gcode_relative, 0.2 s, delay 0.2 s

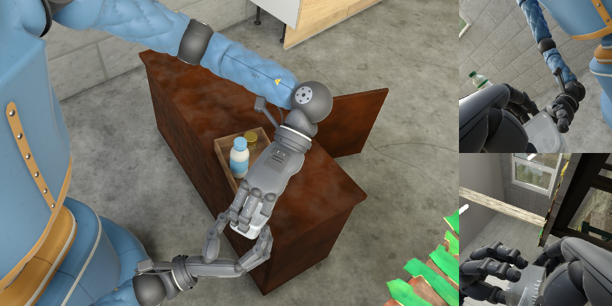R 503 147 626, 25 90 35, 96 -27 0, 55, tips 17 11 123, 27 84 125, 6 83 125, -16 84 121. L 506 161 653, -8 -28 -96, 25 92 -29, 61, tips 17 -7 124, 27 -84 125, 6 -84 125, -14 -43 56. Camera 563 -185 1257, -17 60 -78, 96 29 1

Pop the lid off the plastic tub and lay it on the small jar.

T1 G91 G1 X0.0 Y0.0 Z0.0 A0.0 B0.0 C0.0 S37.7
T1 M100 (thumb) 1.0 20.0 -2.9
T1 M100 (index) -1.1 -10.7 -1.0
T1 M100 (middle) 0.0 -4.9 -0.9
T2 G91 G1 X0.0 Y0.0 Z0.0 A0.0 B0.0 C0.0 S46.5
